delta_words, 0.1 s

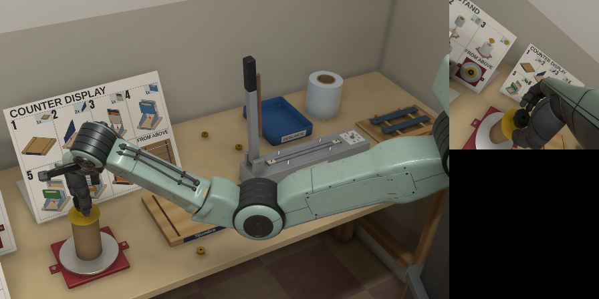R -282 909 1012, 0 100 0, -39 0 92, 52, tips 19 20 148, 30 91 149, 8 92 150, -13 49 80. Camera 1101, 2 60 80, 100 -4 0

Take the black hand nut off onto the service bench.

R away 1 tipaway 0 close 1t500500500i500500500m500499500r500500500
